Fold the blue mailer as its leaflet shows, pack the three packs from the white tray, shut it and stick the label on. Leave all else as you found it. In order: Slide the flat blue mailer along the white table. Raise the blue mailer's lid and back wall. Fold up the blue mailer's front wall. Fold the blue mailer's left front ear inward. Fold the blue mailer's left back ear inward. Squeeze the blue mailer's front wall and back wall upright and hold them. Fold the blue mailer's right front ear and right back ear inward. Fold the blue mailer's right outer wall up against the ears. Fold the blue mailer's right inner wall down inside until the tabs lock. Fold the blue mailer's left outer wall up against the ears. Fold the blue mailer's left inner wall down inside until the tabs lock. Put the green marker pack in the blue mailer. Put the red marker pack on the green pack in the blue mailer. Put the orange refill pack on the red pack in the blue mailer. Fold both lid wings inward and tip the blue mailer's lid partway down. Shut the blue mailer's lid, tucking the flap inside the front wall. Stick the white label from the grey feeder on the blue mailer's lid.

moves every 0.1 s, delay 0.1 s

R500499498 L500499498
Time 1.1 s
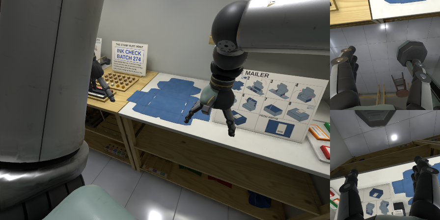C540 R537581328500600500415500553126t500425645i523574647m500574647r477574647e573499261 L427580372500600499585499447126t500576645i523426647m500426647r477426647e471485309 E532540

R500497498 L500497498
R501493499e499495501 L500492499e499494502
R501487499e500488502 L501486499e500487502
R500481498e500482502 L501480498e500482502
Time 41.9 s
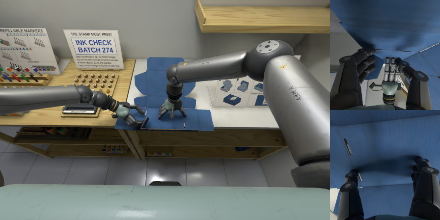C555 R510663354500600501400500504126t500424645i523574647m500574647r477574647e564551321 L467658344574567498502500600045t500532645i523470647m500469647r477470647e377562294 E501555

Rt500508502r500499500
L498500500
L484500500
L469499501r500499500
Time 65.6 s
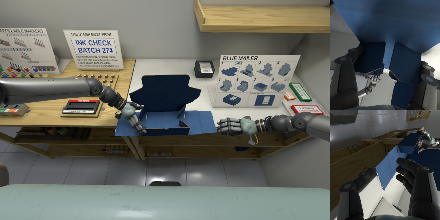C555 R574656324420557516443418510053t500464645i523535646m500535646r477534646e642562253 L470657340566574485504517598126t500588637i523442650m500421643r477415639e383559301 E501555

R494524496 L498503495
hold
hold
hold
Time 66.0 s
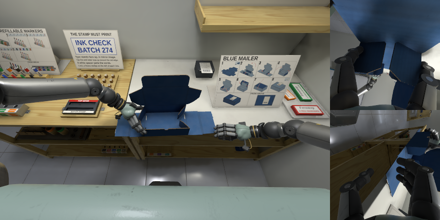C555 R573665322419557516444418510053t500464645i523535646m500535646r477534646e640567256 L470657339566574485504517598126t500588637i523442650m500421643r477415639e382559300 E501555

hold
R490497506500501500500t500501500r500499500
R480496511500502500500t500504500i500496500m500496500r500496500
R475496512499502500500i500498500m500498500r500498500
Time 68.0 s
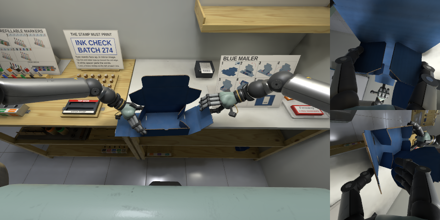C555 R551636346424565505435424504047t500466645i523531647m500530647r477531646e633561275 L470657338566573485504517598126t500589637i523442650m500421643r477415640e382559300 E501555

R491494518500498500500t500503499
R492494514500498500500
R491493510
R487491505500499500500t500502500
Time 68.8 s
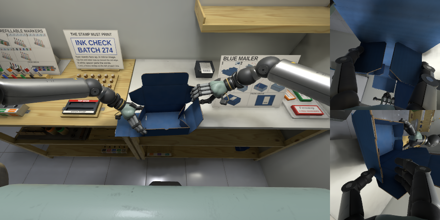C555 R539628355422563499437422499044t500468645i523531647m500530647r477530646e626561287 L470657338566573485503517598126t500589636i523443651m500422643r477415640e382559300 E501555

R485501486500499504500t500501500
R488505483499499504500
R488505482499499504500
R489504482e503503495
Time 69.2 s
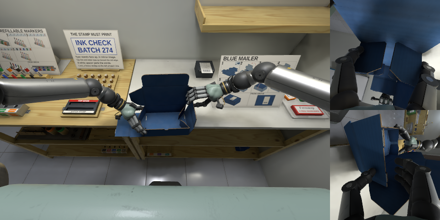C555 R533628350419559497441419498044t500469645i523531647m500530647r477530646e626564286 L470657338566573485504517598126t500589636i523443651m500422643r477415640e382559300 E501555

R489504482500500502500
R487503483t500499500 Lt500481509r500521508
R485503486
R482503491500500499500
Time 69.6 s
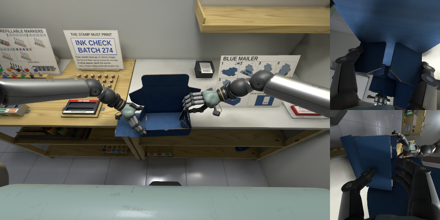C555 R528631342417556497444417498045t500468645i523531647m500530647r477530646e628565283 L470657338566573484504518598126t500589636i523443651m500422643r477415640e382559300 E501555

R480505495500500497500
R486503497
R493501498
Rt500502500
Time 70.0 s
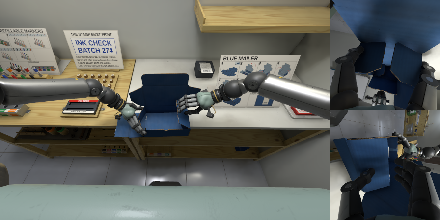C555 R523632341419559497441419498046t500467645i523531647m500530647r477530646e626566285 L470658338566573484505518598126t500589636i523442651m500421643r477415640e383559300 E501555

hold
R498501499500500499500i500498500m500498500r500499500
R496503499500500494500t500505500i500495500m500494500r500495500
R494505499500501489500t500508500i500491500m500491500r500492500
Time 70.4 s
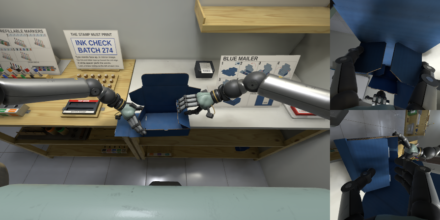C555 R522632341421561497439421498043t500468645i523530647m500530647r477530646e626566285 L470657338566573484505517598126t500589636i523442651m500421643r477415640e382559300 E501555

R493507499500501486500t500510500i500489500m500489500r500489500
R494507499501500485500t500511501i500488500m500488500r500489501
R495506499501499486500t500511501i500495500m500494500r500490501
R496506499500500486500t500506501i500494500m500494500r500495500e483489520
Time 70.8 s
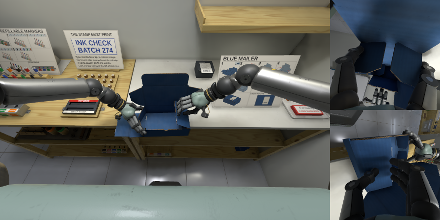C555 R521635341433574498426433498025t500476645i523520647m500519647r477520647e622563291 L470657338566573484505517598126t500589636i523442651m500421643r477415639e383559300 E501555

R497506499500500485500t500505500i500496500r500496500
R497506499500500483500t500503499i500498499m500498499r500497499 Lr500522509
R496504499501500477500t500509496i500495498m500494498r500493498
R496501499501500473500t500515494i500492497m500491497r500490497
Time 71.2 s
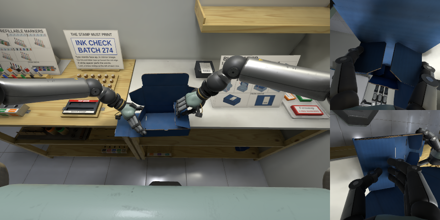C555 R520637341451587498413451498012t500485644i523514647m500514647r477514647e614558300 L470657338566573484505517598126t500589636i523442651m500421643r477415640e383559300 E501555

R498499499501500481500t500513494i500492497m500492497r500492497
Rt500509496i500495498m500495498
R502500500500500498500t500491504i500505502m500505502r500507502
hold
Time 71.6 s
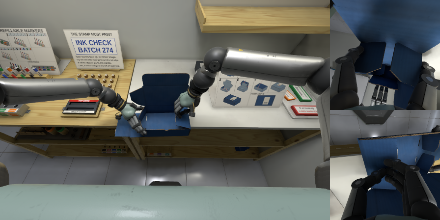C555 R520638340475597499403475497000t500495640i523507643m500509645r477505644e602553309 L471657338566573484504517598126t500589636i523442651m500421643r477415640e383559300 E501555

hold
Rm500504502
R500500499t500496501i500505501m500506501r500505501
R501500499t500493501i500509502m500511502r500510502
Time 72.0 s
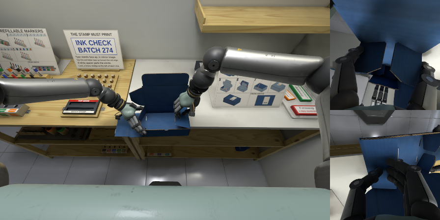C555 R520638341476597499403476497007t500486644i523512646m500511646r477511646e601553309 L470657338566573484504517598126t500589636i523442651m500421643r477415640e383559300 E501555

R503501499t500491500i500514501m500515501r500514501
R504501500500500501500t500489501i500517501m500519501r500518501
R504501500500500502500t500488500i500519499m500520499r500520499 Lt500482509r500523509
R504502499500500502500t500487500i500520499m500521499r500520499
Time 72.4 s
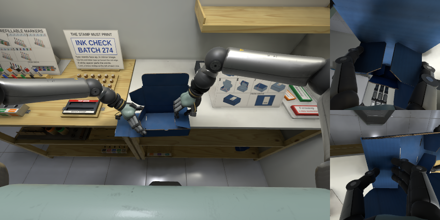C555 R522638341475597499403475497031t500477645i523526647m500526647r477526647e602553309 L470657338566573484504517598126t500589636i523442651m500421643r477415640e383559300 E501555

R504502499500500502500t500487500i500519498m500520498r500520498
R504501499t500487500i500519498m500519498r500519498
R505501500500500501500t500488500i500517498m500512499
R504501500500500501500i500511499m500499501r500500501
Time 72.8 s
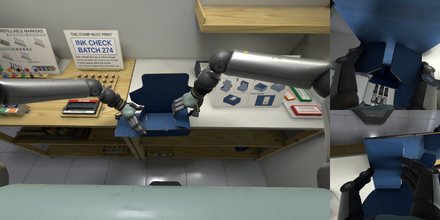C555 R523639341473596499404473497064t500465645i523544645m500546645r477546645e605554307 L470657338566573484504518598126t500589636i523442651m500421643r477415640e383559300 E501555

R504502499500500502500i500504500m500493502r500493502
R505503499500500506500i500496502m500492502
R505505500500500510500i500490502m500495501r500495501
R504507499500500512500i500489502
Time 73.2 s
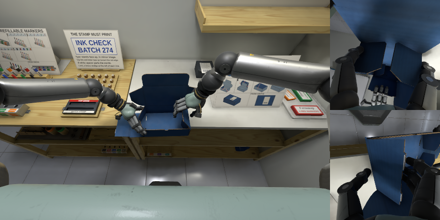C555 R525640341468595499405468497070t500457645i523554645m500545646r477545646e609555304 L471657338566573484504518598126t500589636i523442651m500421643r477415640e383559300 E501555

R503508499500500513500
R501510499500500511500e513510487
R499510499500500508500
R498506499
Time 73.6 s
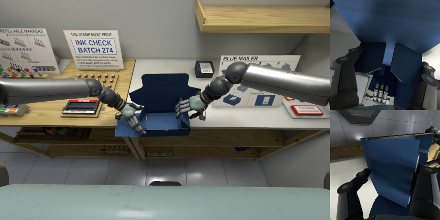C555 R525644341451587499413451497069t500456645i523543647m500543647r477543647e616561297 L470657338566573484504518598126t500589636i523443651m500421643r477415640e382559300 E501555

hold
hold
Ri500498500 L500499499500500500500
R500500500500500501500
hold
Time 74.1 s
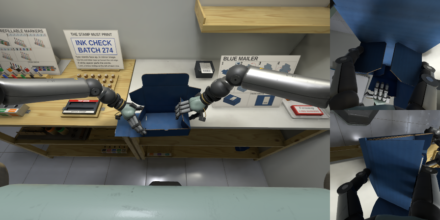C555 R525645341449586498414449497069t500456645i523544647m500543647r477543647e617562297 L470657338566574484504517598126t500589636i523443651m500422643r477416640e383559300 E501555

Ri500498500 L500500499
Ri500499500m500499500r500499500 Lt500484508i500502500m500508503r500519508
R499499499500500497500m500500499 Lt500494504i500501500m500503501r500508504
R498498499500500493500t500511499i500494500m500494500r500494500 Lt500500499i500499500m500499500r500499500
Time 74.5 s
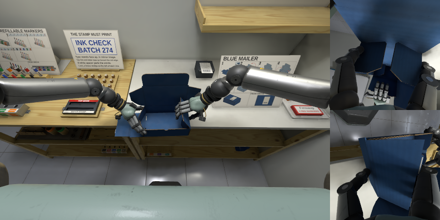C555 R525645341448586498414448498070t500456645i523543646m500543647r477543647e617562296 L470657338566574484504518598126t500590636i523443651m500422643r477416640e383559300 E501555

R497498499500500491500t500525495i500487499m500487499r500487499 Lt500500499
R497499498500500491500 Lt500500499i500499500m500499499r500500499
R497499498501500491500t500519496i500489499m500490499r500490499 Lt500501500i500498501r500501500
R497501498501500491500t500513498i500492500 Lt500502499i500497501m500498498r500500499
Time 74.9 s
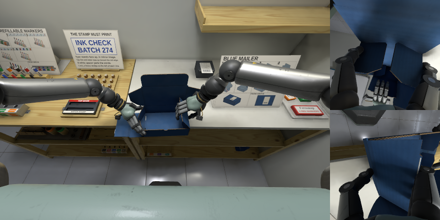C555 R525645341461592499408461498049t500465644i523535645m500532646r477532646e612560301 L470658338566574484504518598126t500591634i523442651m500420642r477413638e383559300 E501555

R497502498500500490500t500510499i500495500m500498500r500498500 Lt500506495i500488497m500492494r500495496
R497504499500499489500t500509499m500500501 Lt500509491i500477490m500485490r500489492
R497506498501499488500t500506500i500499501m500502501r500501501 Lt500512488i500464479m500484490r500483489
R497508498501500485500t500504500i500500501m500503501r500503501 Lt500511489i500466479m500485491r500484489
